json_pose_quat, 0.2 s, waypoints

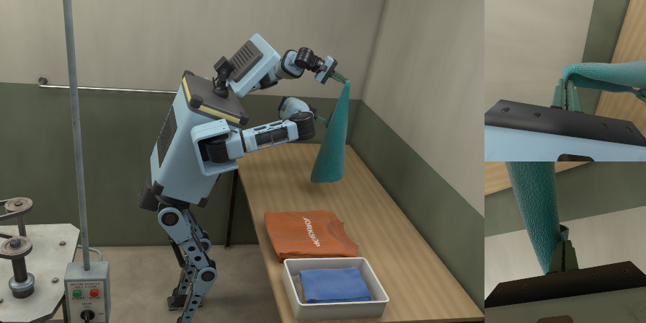R 597 21 1190, 94 -15 -31, 15 99 -5, 3. L 630 6 1402, 90 -22 -37, -36 10 -93, 4. Base. Camera -276 -1764 1981, 23 85 -47, 97 -21 11
{"right": {"position": [0.597, 0.021, 1.190], "rotation": [0.583, 0.046, 0.809, -0.061], "gripper": 0.003}, "left": {"position": [0.630, 0.006, 1.402], "rotation": [0.349, -0.508, 0.653, -0.440], "gripper": 0.004}, "base": [0.000, 0.000, 0.000]}

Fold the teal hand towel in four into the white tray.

{"right": {"position": [0.589, 0.020, 1.196], "rotation": [0.581, 0.028, 0.810, -0.071], "gripper": 0.002}, "left": {"position": [0.638, 0.008, 1.401], "rotation": [0.348, -0.509, 0.653, -0.440], "gripper": 0.000}}
